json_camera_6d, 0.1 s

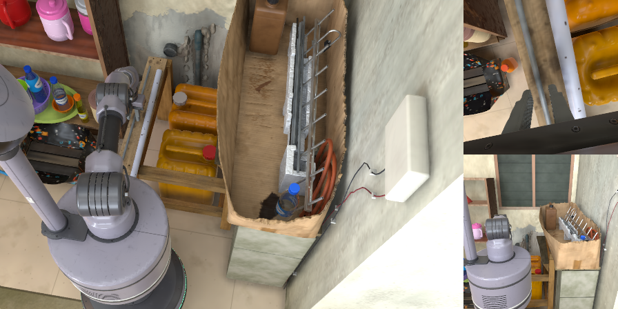R -404 -156 2013, -7 47 88, 98 17 -1, 28. Camera 1765, 7 -47 -88
{"arm": {"position": [-0.404, -0.156, 2.013], "rotation": [0.157, -0.868, 0.472, 0.985, 0.173, -0.009], "gripper": 0.028}}

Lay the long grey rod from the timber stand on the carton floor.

{"arm": {"position": [-0.406, -0.147, 2.030], "rotation": [0.157, -0.870, 0.467, 0.985, 0.174, -0.008], "gripper": 0.028}}
